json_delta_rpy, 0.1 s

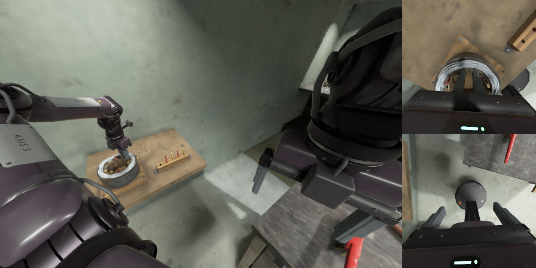R 307 3 377, 0 0 -100, 0 -100 0, 110. L 285 673 113, 0 0 -100, 20 -98 0, 16. Base. Camera 123 57 600, 65 50 -57, 61 -79 0

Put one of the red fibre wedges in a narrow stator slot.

{"right": {"position": {"x": 0.3, "y": 0.5, "z": -0.1}}, "left": {"position": {"x": 0.3, "y": 0.5, "z": 3.2}, "grip": 0.23}}
